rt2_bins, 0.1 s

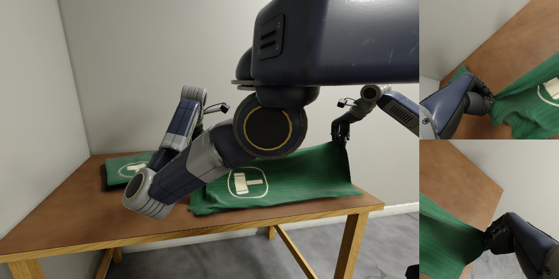R 490 -308 1002, -9 0 -100, 100 0 -9, 0, tips 19 46 122, 22 59 127, 4 50 124, -13 47 122, -27 49 109. L 487 291 1003, -8 0 -100, -100 0 8, 0, tips 16 -44 122, 18 -58 126, 3 -52 125, -13 -47 121, -28 -50 109. Base. Camera -214 356 1275, 94 -15 -30, -16 -99 -2

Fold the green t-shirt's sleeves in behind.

0 134 128 121 128 131 128 255 128 128 128 128 128 128 128 128 128 128 128 128 128 128 128 134 128 121 128 131 128 255 128 128 128 128 128 128 128 128 128 128 128 128 128 128 128 128 128 128
